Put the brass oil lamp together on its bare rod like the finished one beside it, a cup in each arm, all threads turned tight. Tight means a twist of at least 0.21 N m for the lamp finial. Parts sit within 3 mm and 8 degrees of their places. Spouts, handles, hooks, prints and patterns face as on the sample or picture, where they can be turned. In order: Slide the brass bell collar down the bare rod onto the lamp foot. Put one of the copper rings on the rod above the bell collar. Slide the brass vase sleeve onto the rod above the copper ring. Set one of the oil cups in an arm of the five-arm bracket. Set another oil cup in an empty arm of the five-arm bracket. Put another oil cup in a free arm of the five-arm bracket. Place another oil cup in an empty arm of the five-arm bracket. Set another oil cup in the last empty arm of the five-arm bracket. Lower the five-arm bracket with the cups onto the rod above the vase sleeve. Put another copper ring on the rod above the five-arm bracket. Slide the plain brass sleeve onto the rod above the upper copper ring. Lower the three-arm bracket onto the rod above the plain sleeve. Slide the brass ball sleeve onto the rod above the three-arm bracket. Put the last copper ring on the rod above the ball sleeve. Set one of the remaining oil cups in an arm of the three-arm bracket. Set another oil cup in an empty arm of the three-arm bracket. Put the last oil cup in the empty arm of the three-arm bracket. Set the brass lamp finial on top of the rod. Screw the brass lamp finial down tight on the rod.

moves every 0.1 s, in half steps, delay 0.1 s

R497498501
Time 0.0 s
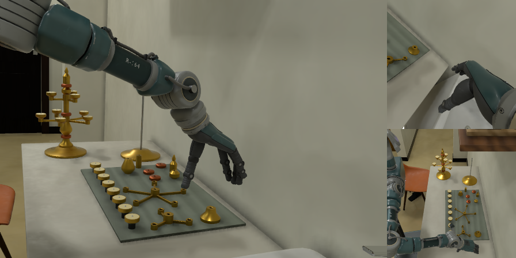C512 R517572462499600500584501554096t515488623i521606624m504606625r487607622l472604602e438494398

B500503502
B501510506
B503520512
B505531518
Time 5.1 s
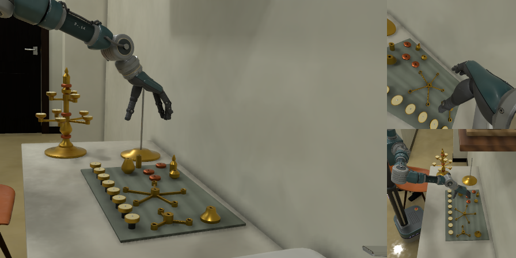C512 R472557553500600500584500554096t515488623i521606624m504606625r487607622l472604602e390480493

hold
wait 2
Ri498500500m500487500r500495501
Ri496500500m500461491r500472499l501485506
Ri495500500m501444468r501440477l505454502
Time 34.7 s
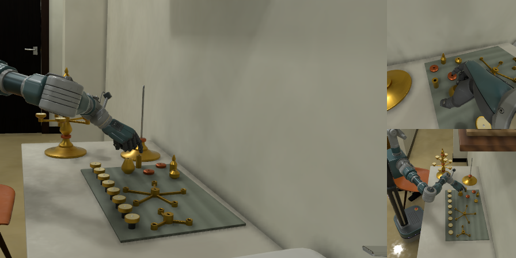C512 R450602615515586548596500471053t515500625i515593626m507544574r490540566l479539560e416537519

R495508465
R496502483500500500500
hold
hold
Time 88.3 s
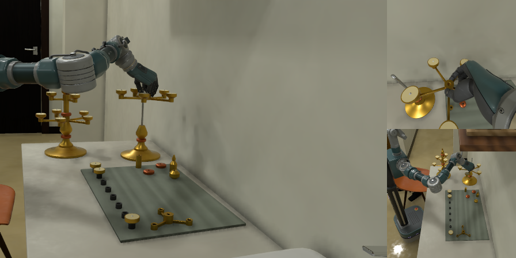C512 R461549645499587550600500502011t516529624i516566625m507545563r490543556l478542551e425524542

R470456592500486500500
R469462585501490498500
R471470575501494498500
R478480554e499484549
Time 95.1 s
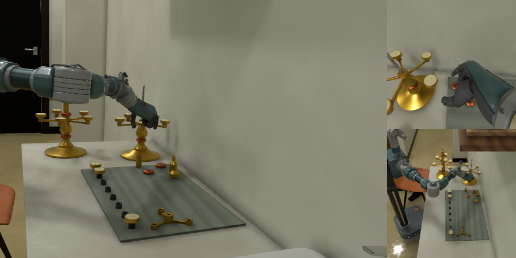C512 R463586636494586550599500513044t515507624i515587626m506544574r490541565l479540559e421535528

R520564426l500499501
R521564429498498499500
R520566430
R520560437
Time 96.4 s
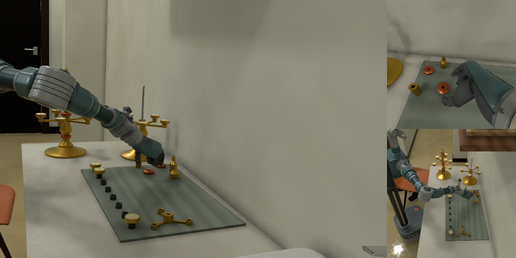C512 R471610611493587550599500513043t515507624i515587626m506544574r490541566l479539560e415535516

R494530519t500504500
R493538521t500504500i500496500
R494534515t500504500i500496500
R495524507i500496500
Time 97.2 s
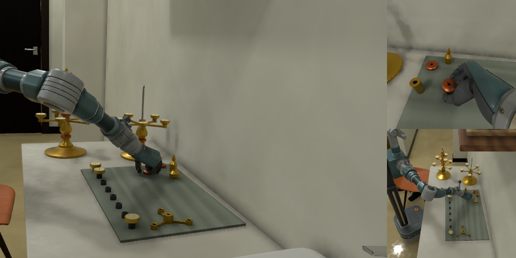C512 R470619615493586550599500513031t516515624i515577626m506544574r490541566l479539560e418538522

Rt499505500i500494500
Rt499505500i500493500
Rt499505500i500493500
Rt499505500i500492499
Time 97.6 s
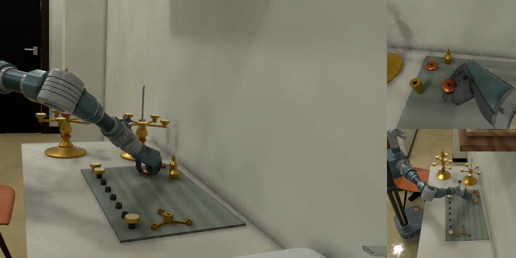C512 R470619615494586550599500513026t516518625i515574626m506544574r490541566l479539560e418538522

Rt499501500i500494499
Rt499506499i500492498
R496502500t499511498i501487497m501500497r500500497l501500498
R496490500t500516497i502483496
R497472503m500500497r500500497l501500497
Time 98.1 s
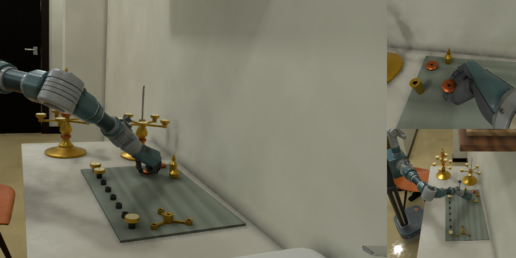C512 R470619615493587550599500513023t516519625i515571626m506544572r490541564l479539559e418538522

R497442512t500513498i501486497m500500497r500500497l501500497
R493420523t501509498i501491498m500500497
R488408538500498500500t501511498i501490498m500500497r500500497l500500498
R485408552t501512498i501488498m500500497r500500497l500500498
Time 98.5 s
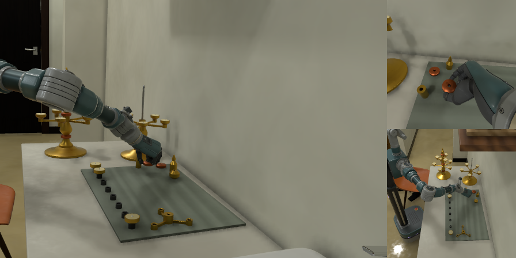C512 R470606619493587550599500513023t515519624i515570626m506544568r490540561l480539555e417536520

R483410560500496500500t501514498i501487497m500500497l500500498
R485410563500496500500t502515497i502485496m500500497r500501497l500501498
R482410564500496500500t502516497i502484496m500500497
R482412564i502485496m500501498l500501499
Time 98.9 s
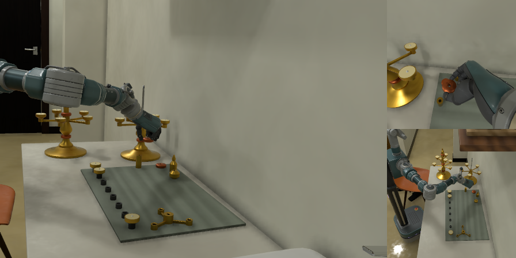C512 R467587632492587549599500516023t515519624i515570626m506544565r491541558l479540553e420535527

R481412566501496498500t501515497r499501499l500501499
R481412566
R481414566500496500500
R479416567r500502499l500501499
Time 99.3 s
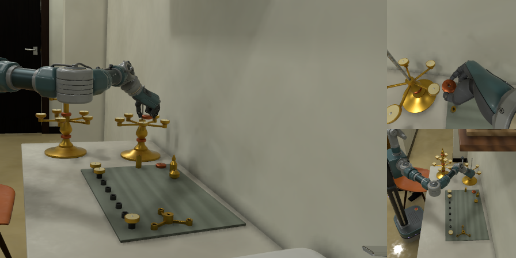C512 R463568647491587549598500518024t516519624i515570625m506545563r490542556l478541552e425533539

R479416567500496500500e512450566
R479416567
R482418564503498499500
R482436558
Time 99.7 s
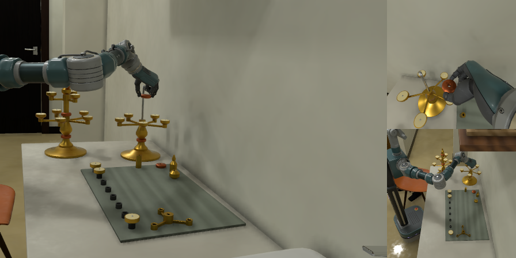C512 R459550662489587549598500521024t516519624i515570625m506545563r490543556l478542551e427524553

R487452542
R488468528
R493484512
hold
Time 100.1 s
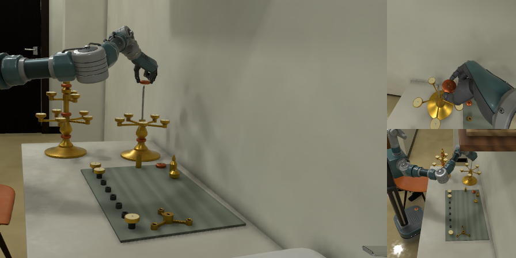C512 R457541670489587549598500521024t516519624i515570625m506545563r490543556l478542551e427521561

hold
hold
hold
hold
R494500508
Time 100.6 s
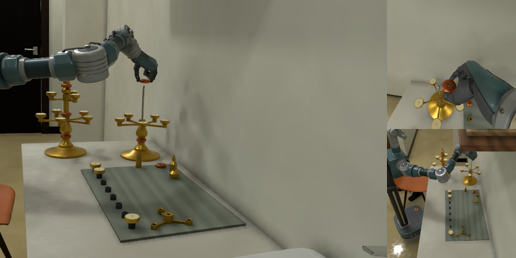C512 R457541670489586549598500521024t516519624i515570625m506545563r490543556l478542551e427521561

R492504520
R491508533
R488510538
R490512528
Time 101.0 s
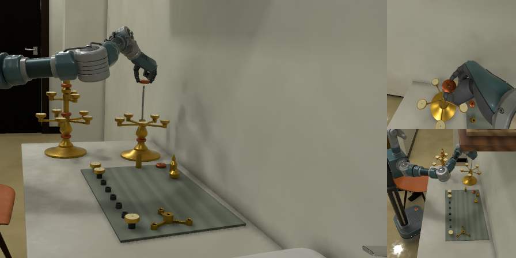C512 R456543677489586549598500521024t516519624i515570625m506545563r490543556l478542551e427521567

R494514515
R497516503
R496514498
hold
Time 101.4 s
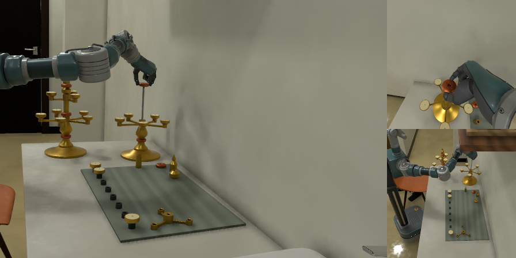C512 R456547679489586549598500521024t516519624i515570625m506545563r490543556l478542551e427522568

hold
hold
R498504499
R498516499
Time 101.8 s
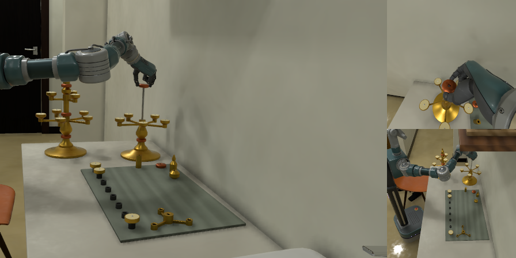C512 R456547679489586549598500521024t516519624i515570625m506545563r490543556l478542551e427523568

R496536498
R498554499
R498570499
R498580499
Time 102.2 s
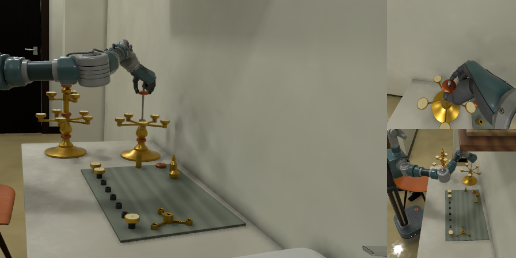C512 R456558679489586549598500521024t516519624i515569625m506545563r490543556l478542551e428527567

R496584498
R496580498
R498568499
R498550499t500511498i502489498
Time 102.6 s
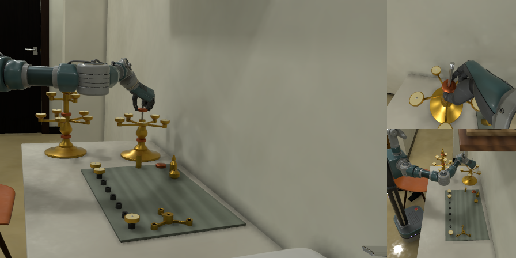C512 R456574679489586549598500521024t516519624i515569625m506545563r490543556l478542551e428533566

R496534498t500508499i501493499
R496522498m500500501r500499501l501500501
R498512499
Rt500508499m500500502r500499502l500499502
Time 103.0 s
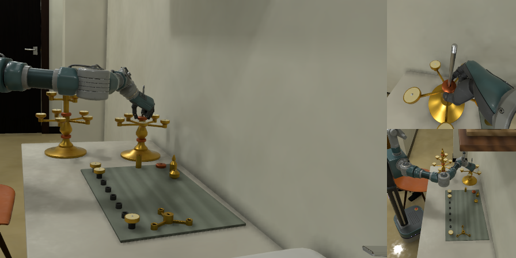C512 R456581679489586549598500521025t516518625i515570626m506545564r490543556l479542551e428536566

Rt500509499i501492498
Rt500510499i501490498m500499500
Rt500512498i501489498m500500499r500501499l500501499
Rt500506499i501495499r500500499l500500499
Rt500501500i500501500m500500501r500499500l501500500
R496500500t500499500m500500501r500499501l500500501
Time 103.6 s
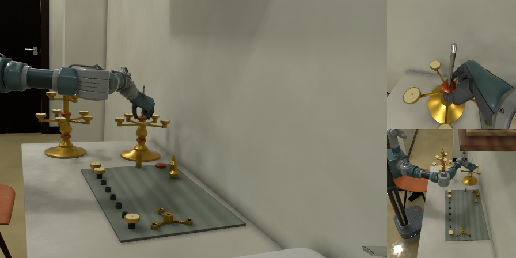C512 R456581679489586549598500521025t516517625i515569625m506545564r490542557l478541552e428536566

R496498500t500498500i500502500
R496490498t500498500i500502500
R496478498t500497500i500503500
R499466493t500493500i500510500m500499503r500500502l501499502
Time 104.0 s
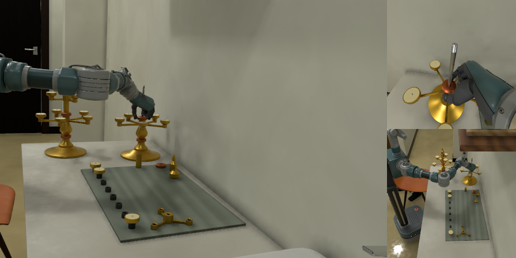C512 R456581679489587549598500521028t516515625i515572625m506545565r490542558l478541553e428536566

R501458481500498500500t500495500m500499506r500500504l501499503
R507458464t499498500i500507500m500499507l500500503
R511466444500496500500m500500505r500500503l500500503
R515478428500492500500m500500503
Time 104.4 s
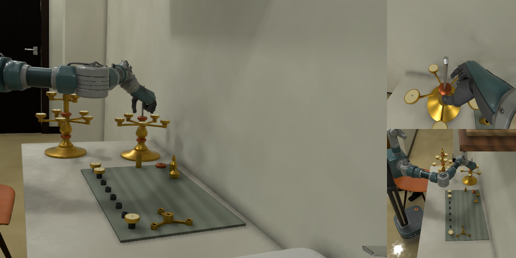C512 R457572673489587549597500522037t515510625i515582626m506543571r490542562l478541556e428534558

R516496416500492500500t500501500m500500502r500500502
R514516408498492499500r500500502l500500501
R512534410498490499500
R508548414500490500500r500499501
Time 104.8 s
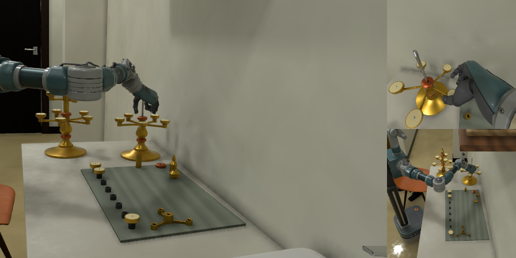C512 R461573654486587548596500528037t515511625i515582626m506543574r490542564l478540558e425535540

R503562421500490500500r500499501l501499501
R501572429500490500500r500499501l501499502
R498578436500492500500l501499501
R495578444500492500500
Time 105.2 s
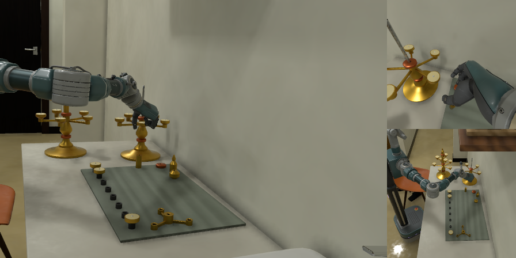C512 R462587638482587547594500535037t515511625i515582626m506543574r490540565l479539559e420536526

R493574456
R492560466500498500500
R494542478
R495522487
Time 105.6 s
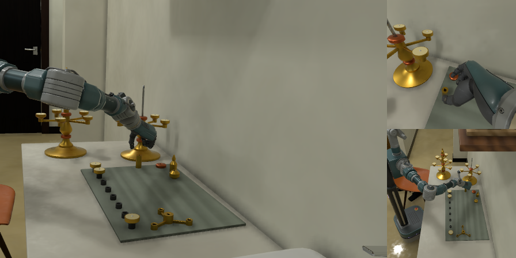C512 R461602629481587546592500538037t515511625i515582626m506543574r490540566l479539559e418537522

hold
R496500498
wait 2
R497504503t500504500i500495500
R495510507
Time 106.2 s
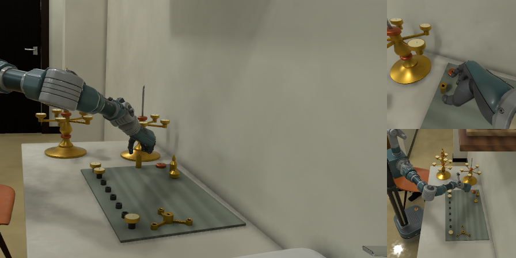C512 R461604627481587546592500538037t515511625i515582626m506543574r490540566l479539559e418537522

R494520510t500504500i500495500
R493528512t500504500i500495500
R490532513t500504500i500495500
R490532513500498500500t500504500i500494500
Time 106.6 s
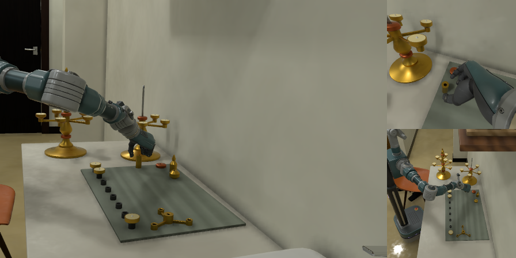C512 R460610630481587546592500538028t515517625i515575626m506543574r490540566l479539559e420539526

R492530510t500504500i500494500e509504519
R495526507t500505500i500494500
R497518503t500505500i500494500
R496514500t500505500i500494500
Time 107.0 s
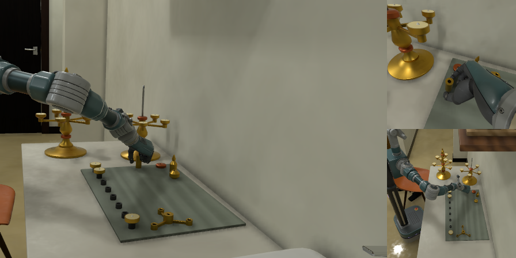C512 R459616632480587546592500539019t515522625i515568626m506543574r490540566l479539559e421540529

R496506500t500505500i500494500
Rt500505500i501494500
R498498499t500506500i501493500
Rt500506500
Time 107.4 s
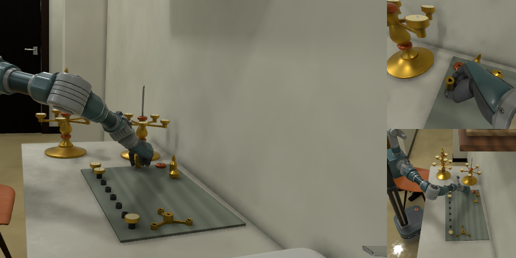C512 R459617632480587546592500539011t515527625i516562626m506543574r490540566l479539559e421540529

Rt500507498i501493497
Rt501514495i502486494m500500497r500500497l500500498
Rt502520493i503481492
Rm500500497r500500497l501500497
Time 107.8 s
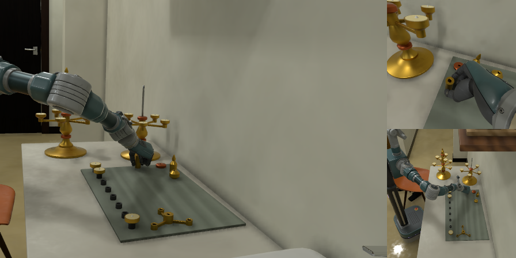C512 R459618632480587546592500539009t515528624i516560625m507544572r490540564l479539558e421540529

Rm500500497r500500497
Rm500500497l501501498
R496496500m500500497r500500497l500500498
R496486500
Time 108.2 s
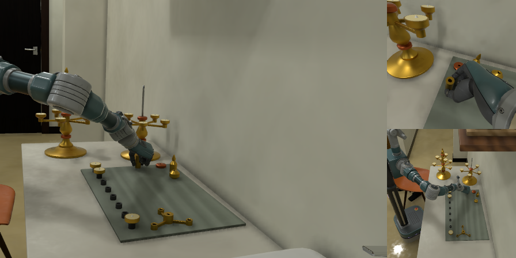C512 R459617632480587546592500539008t515529624i516560625m507544569r491540561l479540555e421540529

R497470501m500500497r500500497l500500498
R497446503
R494426504
R495410511m500500497r499501498l500501498
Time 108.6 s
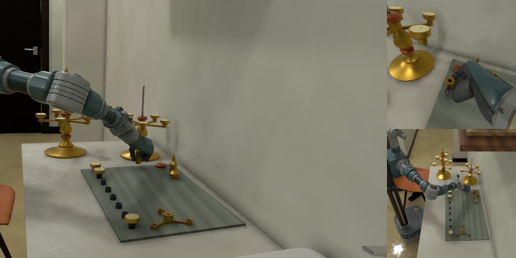C512 R459609632481587546592500539008t515529624i516560625m507544566r491540558l479540553e420538526

R497400518
R498398525
R500400530m500501499r500502499l500501499
R502402538
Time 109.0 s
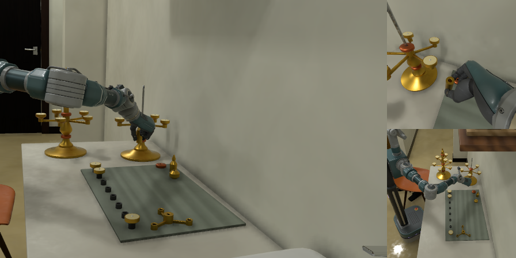C512 R459588637480587546592500539008t515529624i516560625m507544563r490541556l478541551e420535527

R502404542500502500500
R501406548
R500408552
R498412558
